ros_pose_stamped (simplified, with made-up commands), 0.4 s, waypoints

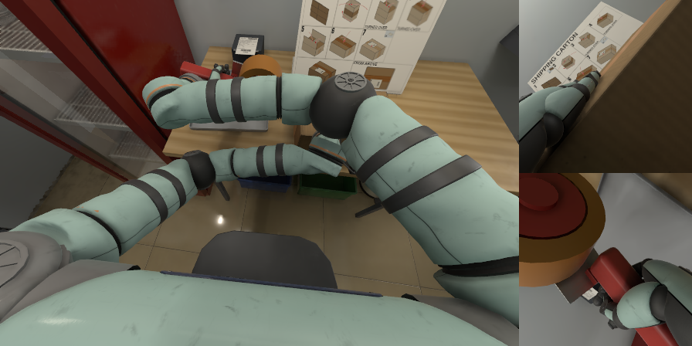R 560 141 204, 93 -21 30, 31 0 -95, 0, tips 16 56 90, 20 51 102, 6 30 80. L 487 -160 57, 44 -11 -89, -86 23 -46, 25, tips 46 -87 63, 22 -121 81, 4 -128 87. Base. Camera 136 7 472, 43 5 -90, 9 -100 -1
right_pose: {position: {x: 0.5599, y: 0.1409, z: 0.2044}, orientation: {x: -0.354, y: 0.474, z: -0.613, w: 0.524}}
right_gripper: {position: 0.0000}
right_thumb: {thumb_x: 0.0160, thumb_y: 0.0561, thumb_z: 0.0899}
right_index: {index_x: 0.0201, index_y: 0.0509, index_z: 0.1018}
right_middle: {middle_x: 0.0055, middle_y: 0.0303, middle_z: 0.0797}
left_pose: {position: {x: 0.4870, y: -0.1601, z: 0.0567}, orientation: {x: -0.591, y: 0.772, z: -0.185, w: 0.145}}
left_gripper: {position: 0.0247}
left_thumb: {thumb_x: 0.0464, thumb_y: -0.0871, thumb_z: 0.0626}
left_index: {index_x: 0.0224, index_y: -0.1208, index_z: 0.0811}
left_middle: {middle_x: 0.0038, middle_y: -0.1281, middle_z: 0.0869}
base: {forward: 0.0000, left: 0.0000, turn_left: 0.000}

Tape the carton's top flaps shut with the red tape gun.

right_pose: {position: {x: 0.5597, y: 0.1429, z: 0.1904}, orientation: {x: -0.371, y: 0.464, z: -0.621, w: 0.512}}
right_thumb: {thumb_x: 0.0300, thumb_y: 0.0711, thumb_z: 0.0730}
right_index: {index_x: 0.0168, index_y: 0.0348, index_z: 0.0948}
right_middle: {middle_x: 0.0074, middle_y: 0.0237, middle_z: 0.0675}
left_pose: {position: {x: 0.4870, y: -0.1601, z: 0.0487}, orientation: {x: -0.588, y: 0.774, z: -0.187, w: 0.143}}
left_gripper: {position: 0.0235}
left_thumb: {thumb_x: 0.0462, thumb_y: -0.0878, thumb_z: 0.0632}
left_index: {index_x: 0.0223, index_y: -0.1202, index_z: 0.0818}
left_middle: {middle_x: 0.0032, middle_y: -0.1291, middle_z: 0.0852}
base: {forward: -0.0005, left: 0.0005, turn_left: 0.000}
